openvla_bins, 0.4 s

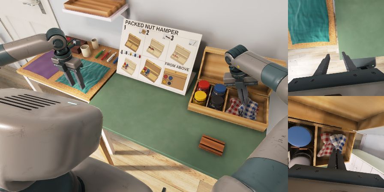R 476 26 888, 42 72 56, 81 -2 -58, 3. L -335 -57 944, 6 66 75, 91 27 -31, 52. Base. Camera 1569, -5 -66 -75

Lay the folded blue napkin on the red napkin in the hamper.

119 135 142 128 128 128 11 128 128 128 128 128 128 103 128 128 128
